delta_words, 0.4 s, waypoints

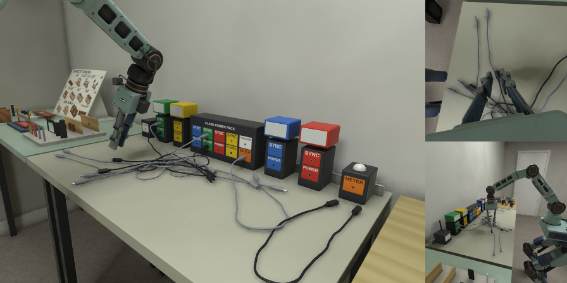R -293 241 834, -40 91 13, 32 0 95, 22. Base. Camera 312, 0 27 96, 100 -2 0

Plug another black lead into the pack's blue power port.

R down 47 near 1 cw 1 B500500500
